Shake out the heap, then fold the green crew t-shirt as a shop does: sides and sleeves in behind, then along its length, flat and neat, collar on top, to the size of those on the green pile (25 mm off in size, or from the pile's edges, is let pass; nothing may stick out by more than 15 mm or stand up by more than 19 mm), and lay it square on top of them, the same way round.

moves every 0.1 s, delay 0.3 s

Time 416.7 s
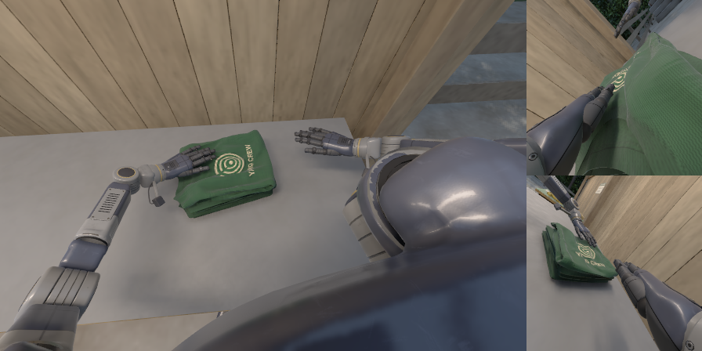C559 R548638359461590520420456541030t556604574i527643597m504654602r483642602l460623585e613552290 L436659355525590536425542449029t555396574i527357597m504347602r483358602l460377585e405607252 E472558

L500505497
L501507495
L502508493
L502506490e499503494
L502503487
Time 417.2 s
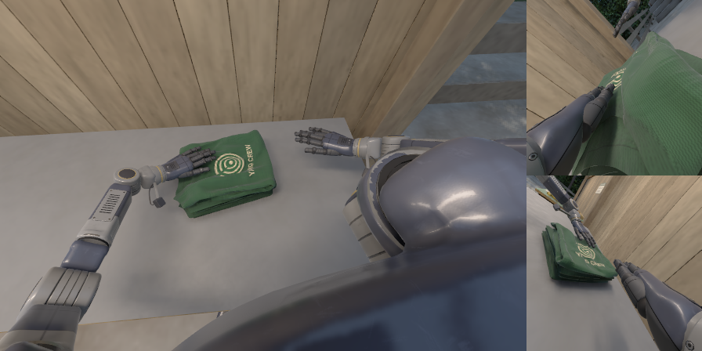C559 R548638359461590520420456541030t556604574i527643597m504654602r483642602l460623585e614552290 L436660355526590536425542449029t555396574i527357597m504347602r483358602l460377585e406607252 E472558

L503501485
L505501483
L505500483r500497495
L505500483r500496494
